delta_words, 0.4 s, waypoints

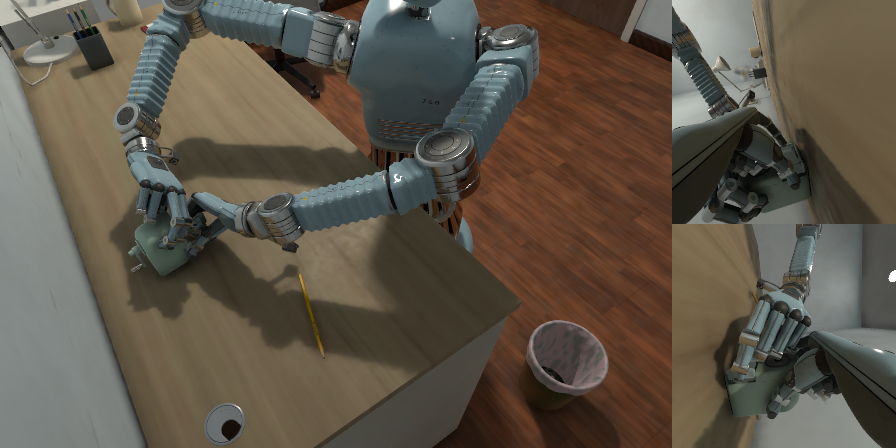R -376 659 541, -35 65 -68, 75 -24 -62, 64, tips 16 44 128, 25 124 128, 6 124 128, -10 64 57, -22 62 51. L -344 707 567, -72 50 -48, 55 -1 -83, 31, tips 16 -50 129, 16 -126 127, 7 -69 72, -10 -64 58, -22 -62 51. Camera 1487, -5 77 64, 100 6 0

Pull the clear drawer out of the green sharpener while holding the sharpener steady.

R right 0 tipaway 0 close 16t501518500i499483498m501485497r500500501l501500500 L right 12 away 9 tipaway 0 close 15t500480499i503528497m500500494r500499500l501499499
